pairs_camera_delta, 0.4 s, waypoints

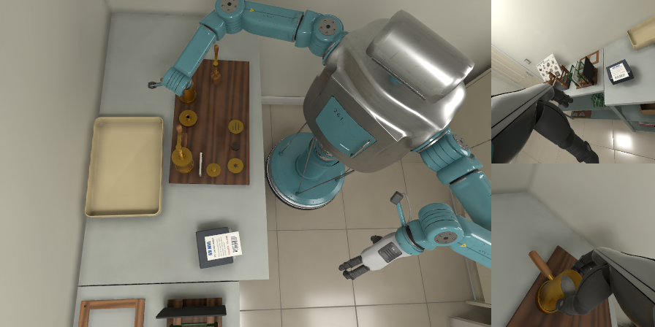R -226 -297 1160, -9 28 96, 16 -94 29, 53, tips 15 12 124, 21 80 126, 4 80 125. L 294 234 800, -9 29 95, 76 -60 25, 96, tips 15 12 123, 21 -106 124, 4 -106 125. Base. Camera 1142, 9 -29 -95

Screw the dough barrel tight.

R: position x=+2 y=+1 z=+0 rotation rx=+2.5 ry=-8.2 rz=-26.7 grip=+7 thumb thumb_x=+0 thumb_y=-5 thumb_z=+0 index index_x=+0 index_y=+4 index_z=+0 middle middle_x=+0 middle_y=+4 middle_z=+0 | L: position x=+0 y=+0 z=+0
